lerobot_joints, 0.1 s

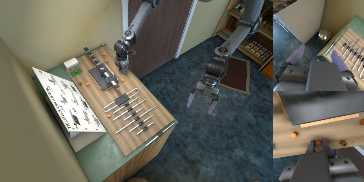R joints -27 -3 -1 98 10 -71 13, 246 -236 28, 0 0 -100, -39 -92 0, 28. L joints -33 16 -6 124 11 -51 16, 372 297 207, 63 11 -76, 17 -98 0, 94. Torso joints 653. Base. Camera 881 197 967, -48 -24 -84, -50 87 4
{"right_j1.pos": -26.8, "right_j2.pos": -3.2, "right_j3.pos": -0.7, "right_j4.pos": 98.5, "right_j5.pos": 9.7, "right_j6.pos": -71.5, "right_j7.pos": 13.3, "right_grip.pos": 30, "left_j1.pos": -33.4, "left_j2.pos": 16.0, "left_j3.pos": -5.7, "left_j4.pos": 123.5, "left_j5.pos": 11.4, "left_j6.pos": -51.1, "left_j7.pos": 15.7, "left_grip.pos": 100, "t1.pos": 653.4, "forward.pos": 0.0, "left.pos": 0.0, "turn_left.pos": 0.0}

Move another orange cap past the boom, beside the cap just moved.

{"right_j1.pos": -28.1, "right_j2.pos": -2.3, "right_j3.pos": -1.6, "right_j4.pos": 103.4, "right_j5.pos": 10.6, "right_j6.pos": -75.2, "right_j7.pos": 13.3, "right_grip.pos": 30, "left_j1.pos": -33.4, "left_j2.pos": 16.0, "left_j3.pos": -5.7, "left_j4.pos": 123.5, "left_j5.pos": 11.5, "left_j6.pos": -51.1, "left_j7.pos": 15.7, "left_grip.pos": 100, "t1.pos": 653.5, "forward.pos": 0.0, "left.pos": 0.0, "turn_left.pos": 0.0}
